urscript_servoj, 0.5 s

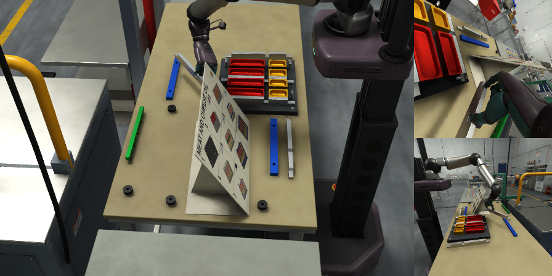R joints -7 82 -46 78 -101 -88 -15, 516 -68 965, 25 17 -95, -58 82 0, 46, tips 15 2 125, 14 82 125, 7 45 63, -10 42 56, -22 42 51. Torso joints 932. Base. Camera 342 1354 2058, 9 -71 -70, -100 -9 -3
servoj([-0.1187, 1.4329, -0.7950, 1.3575, -1.7551, -1.5445, -0.2669])
rq_move(133)
set_thumb([0.015, 0.002, 0.125])
set_index([0.014, 0.082, 0.125])
set_middle([0.007, 0.045, 0.063])
set_ring([-0.010, 0.042, 0.056])
set_little([-0.022, 0.042, 0.051])
set_torso([0.932])
set_base([0.000, 0.000, 0.0000])

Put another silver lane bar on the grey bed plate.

servoj([-0.2089, 1.4317, -0.8627, 1.6281, -1.9547, -1.5153, -0.7800])
rq_move(173)
set_thumb([0.014, 0.032, 0.122])
set_index([0.018, 0.052, 0.119])
set_middle([0.007, 0.044, 0.063])
set_ring([-0.010, 0.043, 0.055])
set_little([-0.021, 0.041, 0.051])
set_torso([0.933])
